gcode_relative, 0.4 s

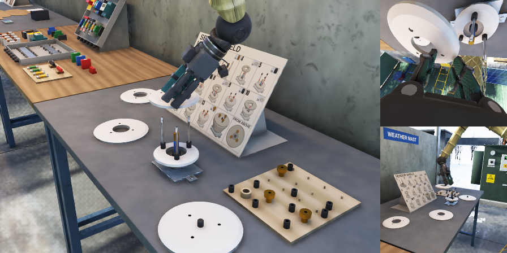R 661 -308 196, -28 58 -77, -82 -55 -11, 39. Camera -137 -812 555, 78 44 -43, 49 -87 0

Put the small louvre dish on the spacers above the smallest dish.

G91 G1 X-55.7 Y-38.5 Z-8.1 A0.1 B-0.2 C0.4 S28.8
